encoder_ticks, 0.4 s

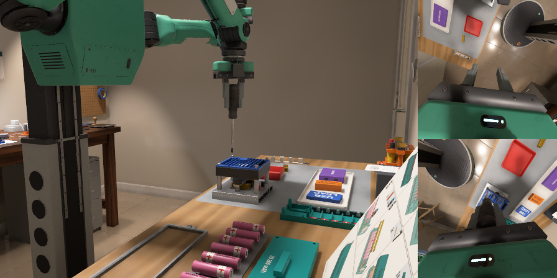R joints 118 -8 -126 94 -58 52 132, 481 122 251, -1 0 -100, 76 65 -1, 29. L joints 99 73 -74 129 108 -107 -15, 404 338 442, 0 -1 -100, -96 -28 0, 45. Torso joints 789. Base. Camera 877 -852 309, -43 89 -15, 90 44 -1
3385,1952,611,3122,1387,2642,3547,29,3177,2880,1206,3514,3281,832,1877,45,789,0,0,2048

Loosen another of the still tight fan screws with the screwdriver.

3378,1949,608,3120,1381,2641,3541,0,3177,2880,1206,3514,3281,832,1876,45,789,0,0,2048
